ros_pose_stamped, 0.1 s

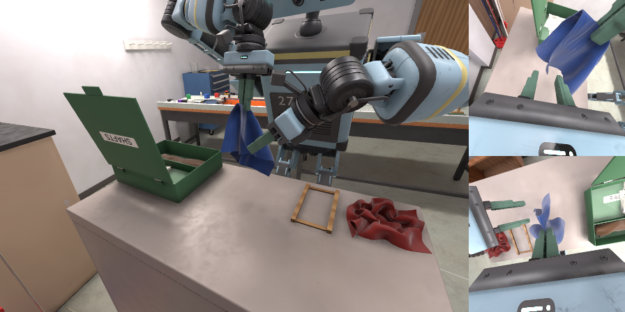R 470 -68 299, 25 0 -97, -1 -100 0, 2. L 525 -11 227, -1 -77 -64, -100 1 0, 34. Base. Camera 943 169 420, -78 -45 -44, -48 88 -5
right_pose: {position: {x: 0.4698, y: -0.0684, z: 0.2988}, orientation: {x: 0.992, y: -0.004, z: 0.128, w: 0.001}}
right_gripper: {position: 0.0022}
left_pose: {position: {x: 0.5250, y: -0.0105, z: 0.2269}, orientation: {x: 0.637, y: -0.644, z: 0.296, w: 0.303}}
left_gripper: {position: 0.0335}
base: {forward: 0.0000, left: 0.0000, turn_left: 0.000}

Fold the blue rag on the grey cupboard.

right_pose: {position: {x: 0.4698, y: -0.0684, z: 0.2988}, orientation: {x: 0.992, y: -0.003, z: 0.128, w: 0.001}}
right_gripper: {position: 0.0000}
left_pose: {position: {x: 0.5251, y: -0.0103, z: 0.2270}, orientation: {x: 0.637, y: -0.644, z: 0.296, w: 0.303}}
base: {forward: 0.0000, left: -0.0001, turn_left: 0.000}
